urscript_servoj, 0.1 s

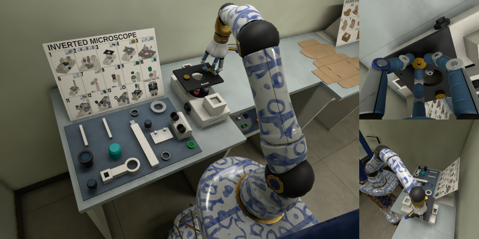R joints -5 46 -34 73 25 69 -154, 603 -140 150, 0 0 -100, -56 83 0, 20, tips 0 -18 146, 15 9 146, -16 9 146. Torso joints 577. Base. Camera 11 409 754, 50 -37 -78, -44 -89 14
servoj([-0.0873, 0.8058, -0.5928, 1.2688, 0.4449, 1.1975, -2.6844])
rq_move(219)
set_thumb([0.000, -0.018, 0.146])
set_index([0.015, 0.009, 0.146])
set_middle([-0.016, 0.009, 0.146])
set_torso([0.577])
set_base([0.000, 0.000, 0.0000])

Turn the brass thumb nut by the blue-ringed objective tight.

servoj([-0.0975, 0.8106, -0.6125, 1.2668, 0.4599, 1.2039, -2.5792])
rq_move(246)
set_thumb([0.000, -0.003, 0.139])
set_index([-0.003, -0.002, 0.135])
set_middle([0.004, -0.002, 0.135])
set_base([0.000, 0.000, -0.0002])
